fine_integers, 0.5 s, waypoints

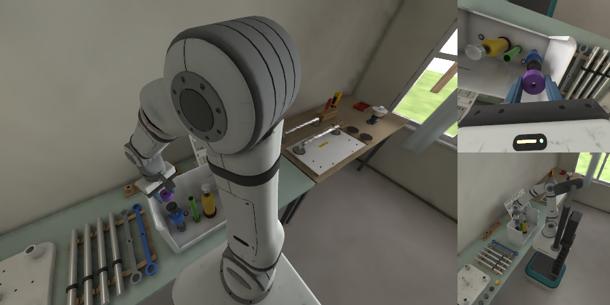R 382 131 317, 0 0 -100, -37 93 0, 41. Base. Head -32 45. Camera -7 108 848, 60 -37 -71, -53 -85 0
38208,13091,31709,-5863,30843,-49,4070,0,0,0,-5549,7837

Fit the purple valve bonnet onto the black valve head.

38263,13124,30060,-5825,30840,9,3072,-3,0,-3,-5527,7837
